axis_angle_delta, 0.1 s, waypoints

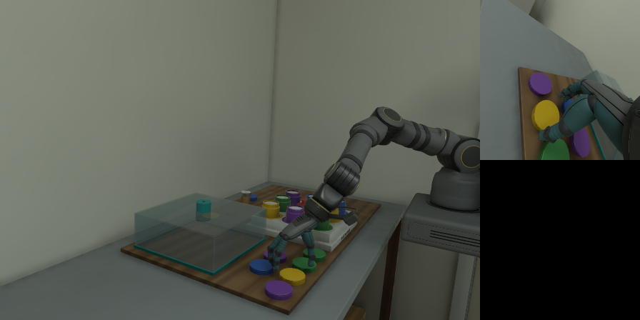R 348 531 51, -1 0 -100, 74 67 -1, 70, tips 13 -2 105, 17 80 106, 3 81 105. Base. Camera 61 1247 420, 51 -84 -18, -85 -53 4

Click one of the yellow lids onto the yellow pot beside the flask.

position: 0.0 0.3 -0.2; rotation: 0.82 -0.57 0.01 0.4; gripper: 7.0; thumb: 0.0 0.0 0.0; index: 0.0 0.0 0.0; middle: 0.0 0.0 0.1
base: 0.0 0.0 0.0
